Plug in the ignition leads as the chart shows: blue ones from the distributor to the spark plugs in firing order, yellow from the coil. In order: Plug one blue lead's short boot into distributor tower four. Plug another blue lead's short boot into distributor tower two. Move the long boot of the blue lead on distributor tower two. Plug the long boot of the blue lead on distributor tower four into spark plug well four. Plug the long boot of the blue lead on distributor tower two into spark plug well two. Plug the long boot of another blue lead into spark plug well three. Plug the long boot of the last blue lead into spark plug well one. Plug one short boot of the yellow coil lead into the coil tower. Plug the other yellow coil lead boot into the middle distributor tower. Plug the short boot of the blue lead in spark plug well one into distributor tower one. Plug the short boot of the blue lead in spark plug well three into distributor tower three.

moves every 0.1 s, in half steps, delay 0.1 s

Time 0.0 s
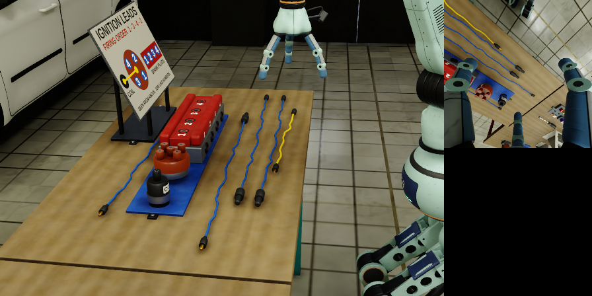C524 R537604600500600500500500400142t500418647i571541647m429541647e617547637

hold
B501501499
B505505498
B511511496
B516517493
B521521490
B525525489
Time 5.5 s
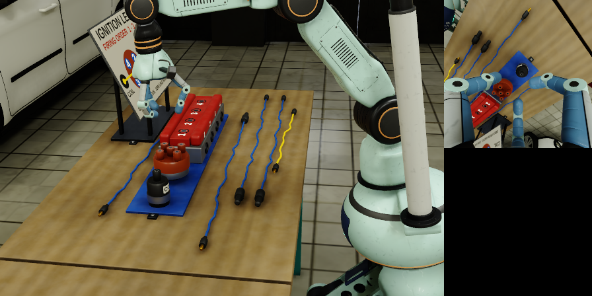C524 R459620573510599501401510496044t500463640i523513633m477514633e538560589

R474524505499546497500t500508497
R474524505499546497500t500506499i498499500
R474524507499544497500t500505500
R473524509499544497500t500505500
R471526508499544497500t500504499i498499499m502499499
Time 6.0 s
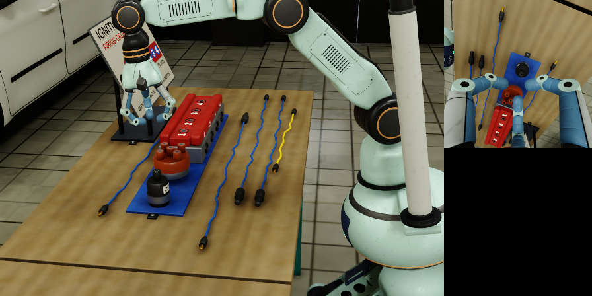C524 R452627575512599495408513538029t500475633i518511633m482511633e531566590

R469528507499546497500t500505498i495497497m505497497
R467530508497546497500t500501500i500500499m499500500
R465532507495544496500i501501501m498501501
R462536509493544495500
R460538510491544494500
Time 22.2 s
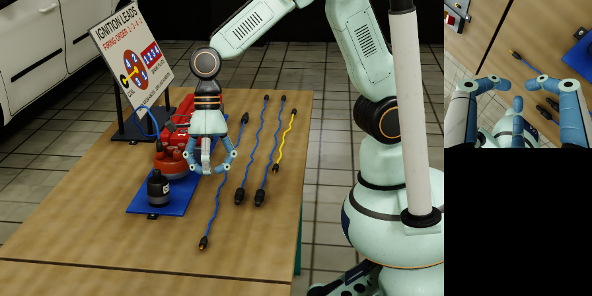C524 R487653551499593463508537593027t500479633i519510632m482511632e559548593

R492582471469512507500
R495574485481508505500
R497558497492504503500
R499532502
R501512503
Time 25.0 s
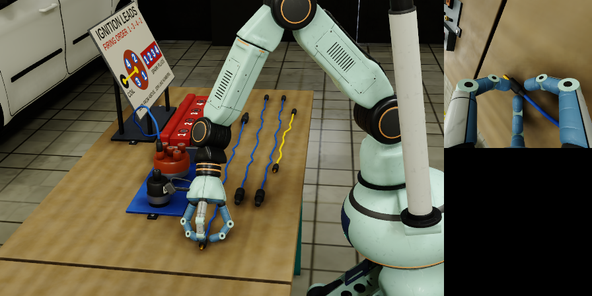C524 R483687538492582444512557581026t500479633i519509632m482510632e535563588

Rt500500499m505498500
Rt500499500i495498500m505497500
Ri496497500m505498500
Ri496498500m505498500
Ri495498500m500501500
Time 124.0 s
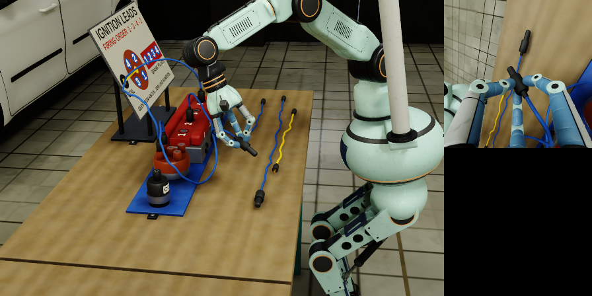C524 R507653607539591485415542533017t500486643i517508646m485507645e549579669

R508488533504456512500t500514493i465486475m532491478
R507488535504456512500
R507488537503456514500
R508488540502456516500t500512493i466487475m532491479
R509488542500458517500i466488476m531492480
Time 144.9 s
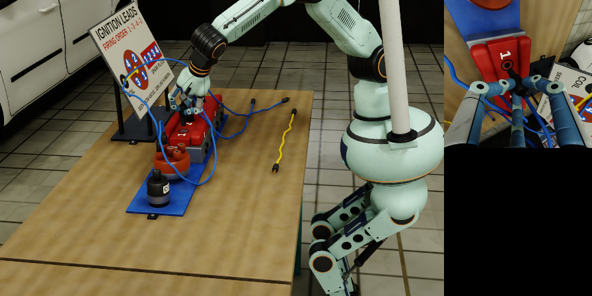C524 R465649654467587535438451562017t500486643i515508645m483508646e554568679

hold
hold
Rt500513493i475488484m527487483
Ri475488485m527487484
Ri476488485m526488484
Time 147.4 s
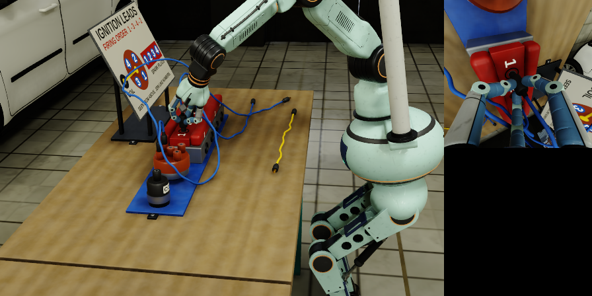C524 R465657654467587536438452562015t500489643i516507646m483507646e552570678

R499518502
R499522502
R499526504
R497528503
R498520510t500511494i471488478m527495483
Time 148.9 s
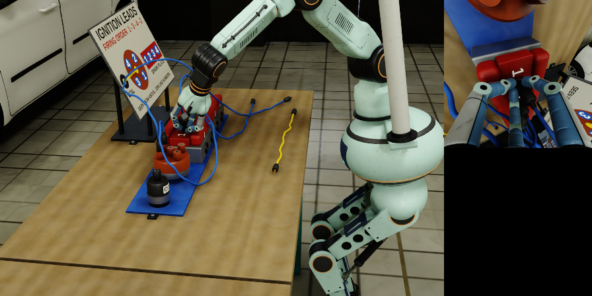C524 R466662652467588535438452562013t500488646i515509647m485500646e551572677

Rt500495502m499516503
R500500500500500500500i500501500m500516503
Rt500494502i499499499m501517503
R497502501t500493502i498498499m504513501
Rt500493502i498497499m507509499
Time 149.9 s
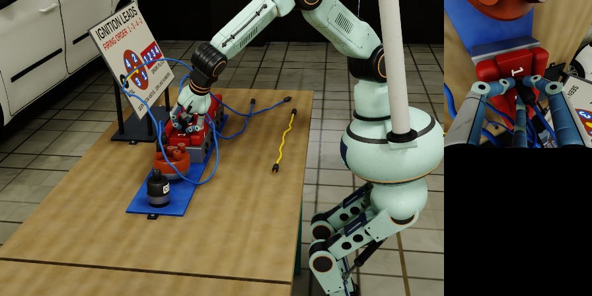C524 R466662652467588535438452562023t500485645i516509647m481518649e551572677

Rt500478502i508506498m501503495
Rt500478503i504503500m500499497
Rt500479504i501500501m500498498
Rt500478505m500496499
Rt500478506m500496500
Rt500477506m499495501
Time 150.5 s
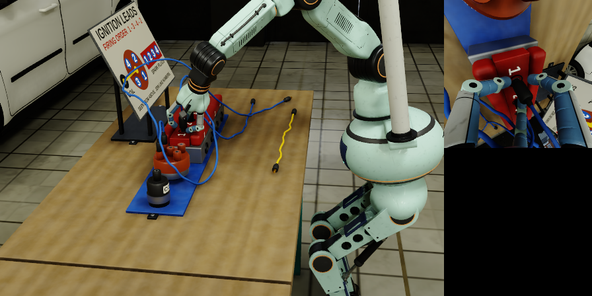C524 R465661652467588535438452562035t500478643i523513646m481520644e551572677

Rt500476506m499495501
Rt500476506m500495501
Rt500475506m499495501
Rt500475506m499494501
Rt500474506
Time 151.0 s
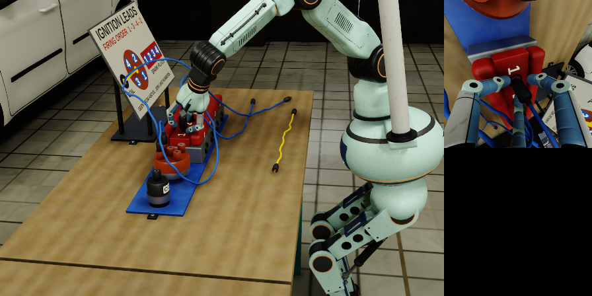C524 R465660653467588535438452562034t500477645i523513646m478513646e551572677

R507512494m500499500
R505510498t500473505m500502500
R504506501504500501500
R505502504505500504500
R505498504505498504500
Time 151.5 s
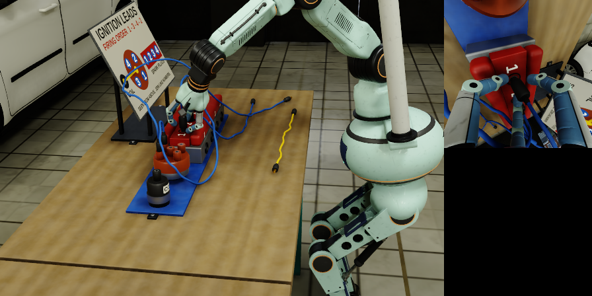C524 R464659653466587536439451562037t500472647i523513646m477512647e551571677

R506496507503498503500t500480503
R506494507503498503500t500484502
R507496505504500501500t500488501
Rt500492501
R506502500503498499500t500496500
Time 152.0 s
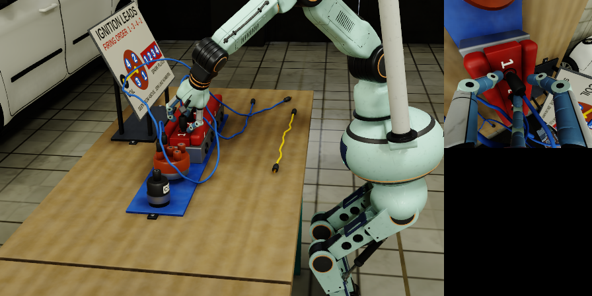C524 R464657655463585537441448561044t500463649i523513646m477513647e553570678

Rt500498500
Rt500499500i499500500m501500500
R504504500t500516499i490494500m510495500
R509504499t500518498
Rt500518498i494496500m505497500
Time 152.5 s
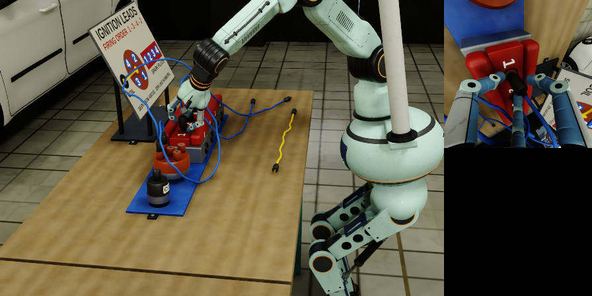C524 R465658655463585538440447560032t500471649i519511647m481511647e553570678

Ri501500499m504497499
Rt500508496i488493494m510494495
Rt500518490i475485485m523487486
Rt500521488i471482482m526485482
R500502500t500521489i471483481m526485482
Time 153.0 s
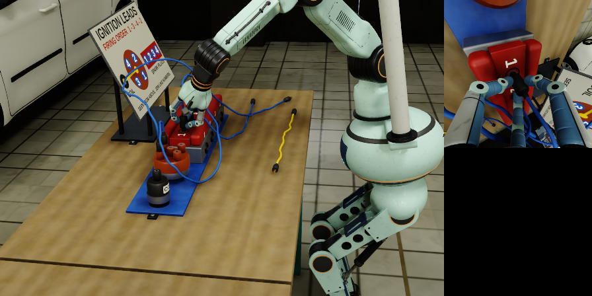C524 R466658655463585538440447560020t500482646i517510647m486508646e553569678

R498506499501500503500t500521488i470483480m527485481
R498510499
R497514501t500522488i469481479m528484480
R497518501t500524486i466479475m531482476
R497520501t500527484i463477471m534481472
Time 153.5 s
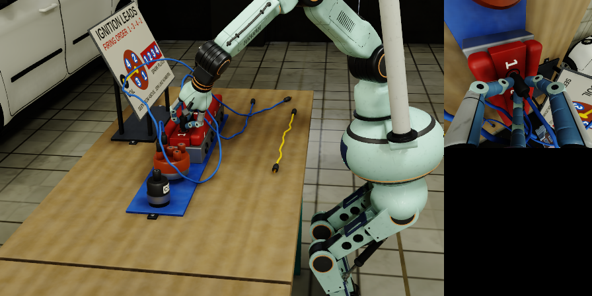C524 R465659654462584538440446560019t500484645i517511647m486508646e553570678

R497524501t500527483i462476469m535480470
R497526501499500497500
R497516501
R499506502
R500502500
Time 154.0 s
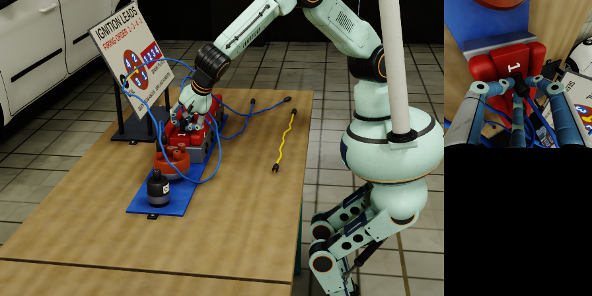C524 R466661654463585537440447560018t500485645i517512647m486508646e552570677

R500498500
R500496500
R500494500t500522488i468480477m529484478
R500492500t500519490i470481480m526485482
hold
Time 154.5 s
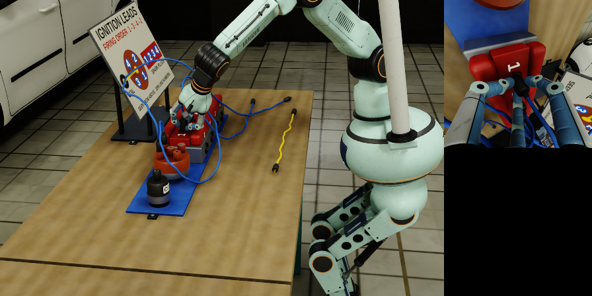C524 R466661654463585537440448560018t500484645i517511647m486507646e552570678

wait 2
Rt500517491i474484483m523488485
Rt500506496i487492492m510496493
Rt500495500i501500498m496504499
Rt500492500i505503499m492507500
Rt500492501i506504499m491508501
Rt500494501
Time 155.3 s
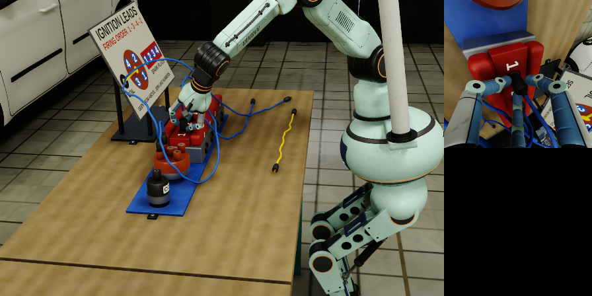C524 R465660654463585537440448560029t500477646i520511647m482510646e553570678

Rt500498501i502502500m497502501
Ri500500501
Rt500498501i499500500
hold
R500498500
R500492500502500501500t500497501
R499488502t500497500
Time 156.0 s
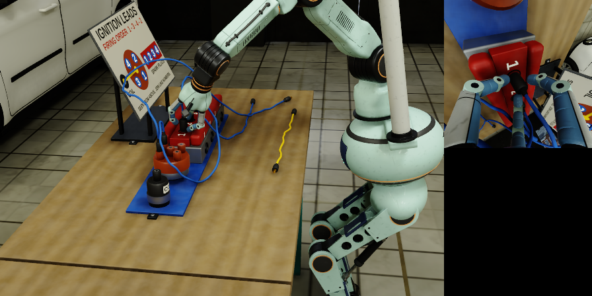C524 R465659654463585538440447560036t500474647i522513646m477514647e553570678

R497486501t500499500
R498488499t500501499
hold
Rt500501500
hold
Ri499499500m502499499
R499502502t500512500i490494500m510494500
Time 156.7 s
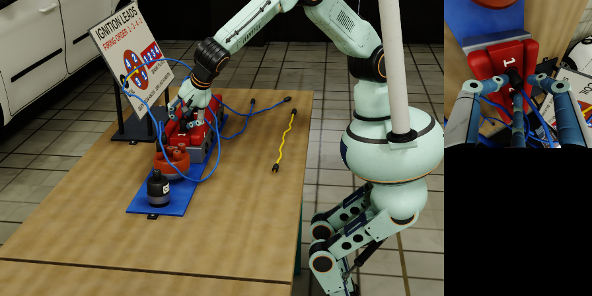C524 R465657654463585538440447560037t500474647i522513646m477514647e553569678

R499506502499500502500t500505498i494496498m507496497
Rt500515494i482489491m519489491
Rt500499500i500499500m504497500
Rt500506499i493495498m505497499
Rt500507498i492495497m505497498
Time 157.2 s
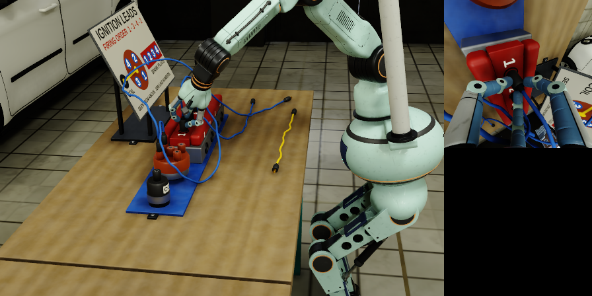C524 R465657655462584538441446560020t500480646i517510646m487508646e553569678

Rt500507498i492495496m505497497
R497504501t500505498i493496497m504498498
R497508501
R498514499499500497500
R498518499i493495497
R497522501t500505498i492493496m506495497
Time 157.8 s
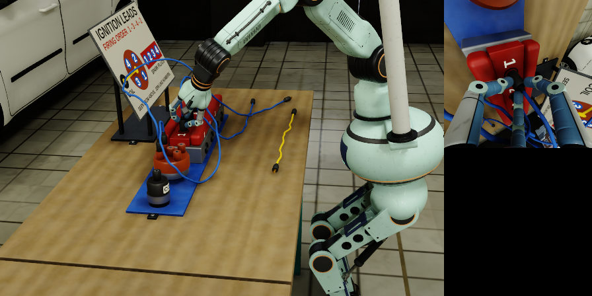C524 R465658654462585537440447560019t500483645i516511646m486509645e553569678

R497524501
R497528501t500506498i490491495m508493496
R497532501t500506498i489490494m509492496
R497532503t500507498i488489494m510491496
R497522503t500507497i487488493m511490495
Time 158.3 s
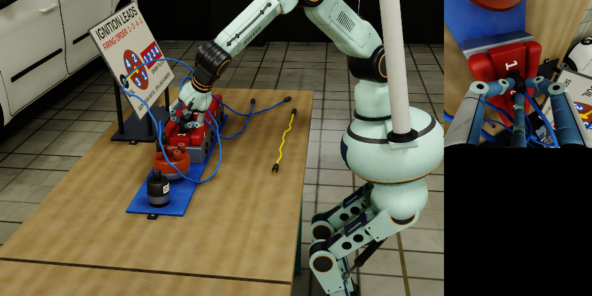C524 R465659654462585537441447560019t500486644i515514646m486512644e553570677

R499514504t500507497i486486492m512489494
R499510504t500508496i485486491m513488493
R497508501t500509496i484486491m514488493
R497506501t500510495i482486490m515488492
R499504502
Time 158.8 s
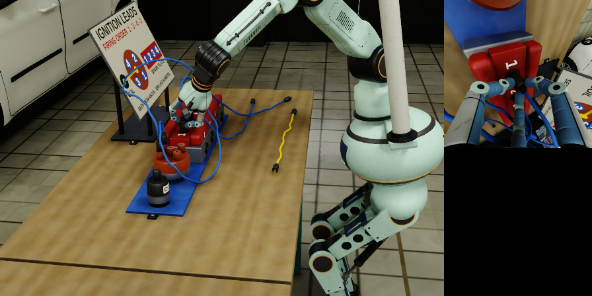C524 R465658654462585537440447560018t500485645i516513646m487511645e553570678

Rt500512494i481485489m517488490
Rt500513493i480485488m517488489
Rt500514493i479485487m518487488
Rt500515492i478484486m519487487
Ri477484485m520486487
Rt500516491i476483484m521486486
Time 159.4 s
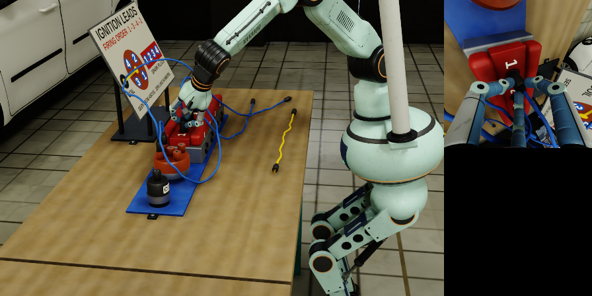C524 R465658654463585537440447560017t500485645i515512646m487509645e553569678

R500500500t500517490i475483483m522485485
hold
Rt500519489i474482481m523485483
Ri473482481m524485483
Rt500520488i472481479m525484481
R500500500
Rt500522488i470480478m526483480
Rt500522487i470480477m527483479
Rt500523486i469480476m528483478
R500502500t500522487i470480477m527483479
R500504500t500513492i480486486m517489488
R497506501t500498499i497496497m500499498
R497508501t500490502i507501501m490504502
Rt500489502i508502501m489505502
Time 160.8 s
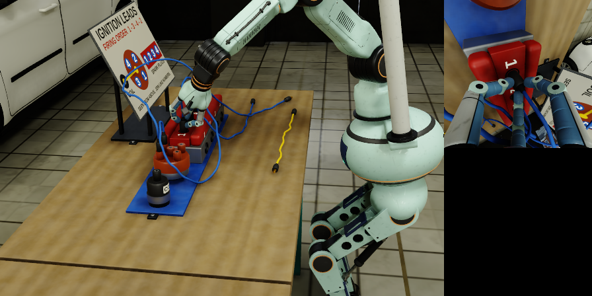C524 R465658654463585537440447560019t500483644i516511646m486509644e553569678

R500506500t500489503i508502502m489505503
Rt500496501m495503502
Ri501501500m499501500
Rt500501500
hold
R501494498
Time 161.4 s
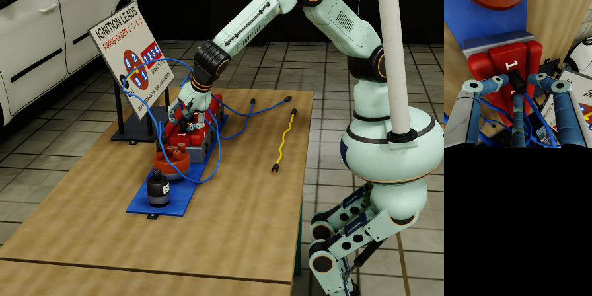C524 R465659654463585537440447560037t500474647i523513647m477513646e553570678

R506480496
R513464490
R521448485
R529436481
R540426481
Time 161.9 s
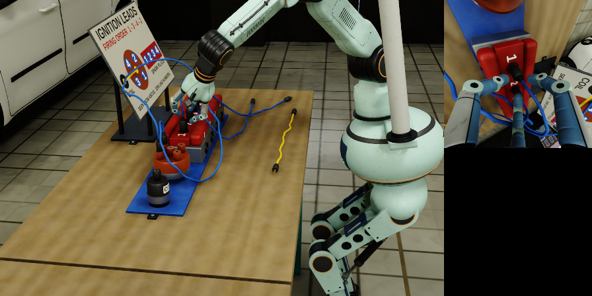C524 R469650652463585537440447560037t500474647i523513647m477513646e556567678

R550424483
R558424484
R562426486
R565432489
R566434490
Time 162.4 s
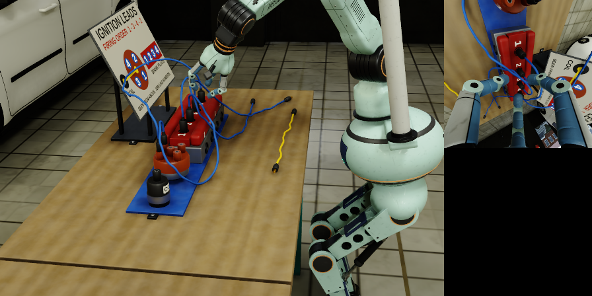C524 R484629647462585537440447560037t500474647i523513647m477513646e567557682

R570436491
R568438491
R557448493
R543462496
R523480496
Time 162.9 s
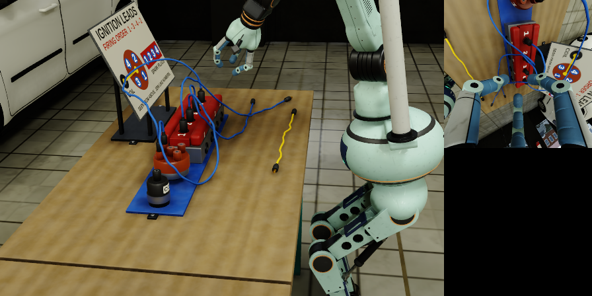C524 R501613645462585537440447560037t500474647i523513647m477513646e579550688

hold
hold
hold
hold
B499503500
B498508500
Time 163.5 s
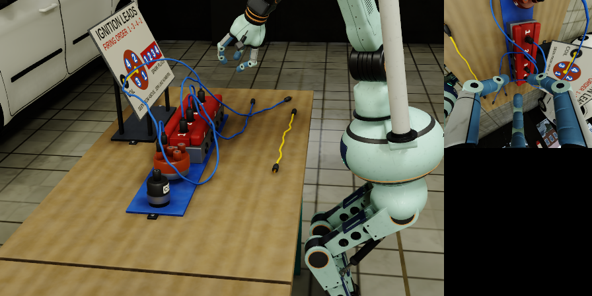C524 R503611645463585537440447560037t500474647i523513647m477513646e580549689

B497513499
B497518499
B496522499
B495526499
R501500498 B494529499
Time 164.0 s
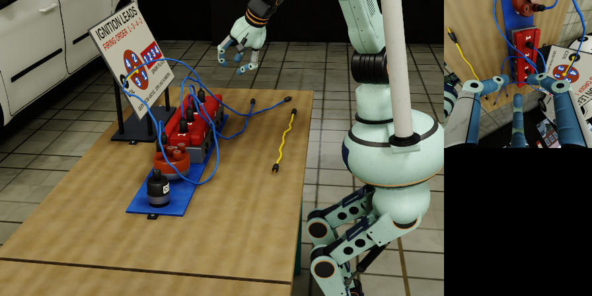C524 R503611637463585537440448561037t500474647i523513647m477513646e581549681

B493532499
B492535499
B492536499
B493536499
B493537499
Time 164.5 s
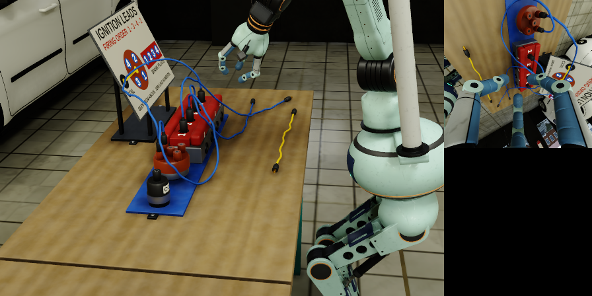C524 R504611619463585538440447561037t500474647i523513647m477513646e582549663

B493536499
B493535499
B493533499
B493531499
B494528499
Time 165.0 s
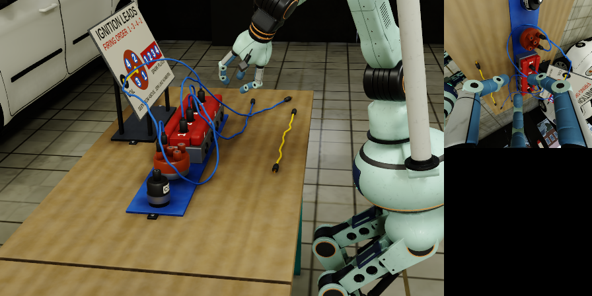C524 R504611600463585538441447561037t500474647i523513647m477513646e582549643

B495523499
B496519499
B497515499
B498511500
hold
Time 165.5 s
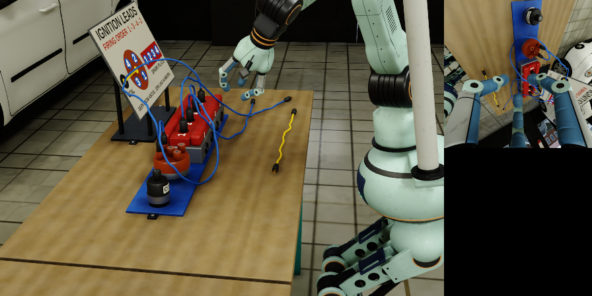C524 R505611588463585538441447561037t500474647i523513647m477513646e583549631

hold
hold
hold
hold
hold
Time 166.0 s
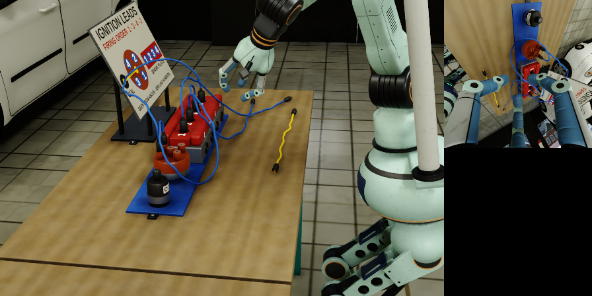C524 R505611587463585538441447561037t500474647i523513647m477513646e583549630

hold
hold
Rt500492503i507504503m494504503
Rt500474505i522513505m478513505
Rt500456503i538522503m463521503
Rt500456498i541523498m459523498
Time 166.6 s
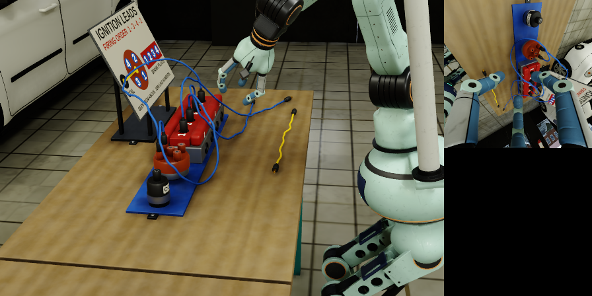C524 R505611586463585538441447561066t500458651i535520651m465520651e583549630

Rt500470495i529517494m470517495
Rt500483495i515508495
hold
Ri502501499
Rt500499500
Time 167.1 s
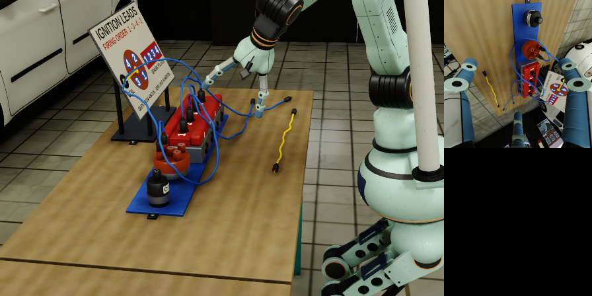C524 R505611586463585538441447561142t500418647i570540647m429541647e583549630

R504500510498502499500t500514501i490494500m510494500
R515498527495504496500t500514500
R526494549490510492500i490495500m509495500
R537494569486516488500t500506499i491495499m509495499
R544496584481520484500t500505500i491495500m509495500
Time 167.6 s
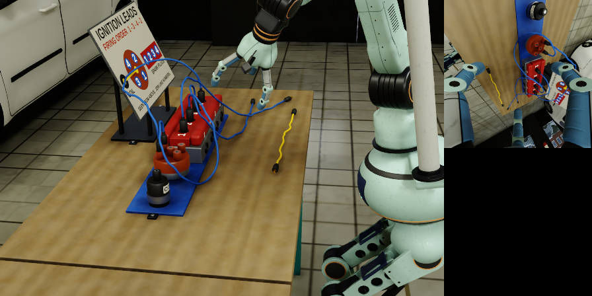C524 R509611594469588535442453567122t500431647i560534647m440535647e586547635

R545498591476524480500t500505500i491494500m509495500
R547500592472528478500t500506500i490494500m510494500
R545506587470530479500t500507500i490494500m510494500
R541518581468530483500t500508500i490495500m510494500
R536532572467528485500t500508500i490494498m510494499
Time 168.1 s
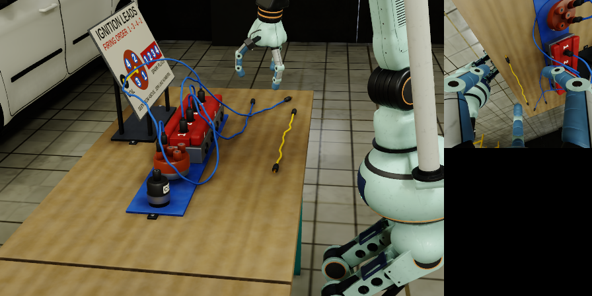C524 R522612618492599515456483588094t500440647i545526647m454526647e600542651

R531548562467528485500t500508500i490494494m510494495
R527564552467530487500t500508500i490494490m510494491
R519576540467530491500t500509500i489494488m511494487
R512582529466528493500t500511495i490495491m510494490
R509588521465528495500t500512491i490495495m510495494
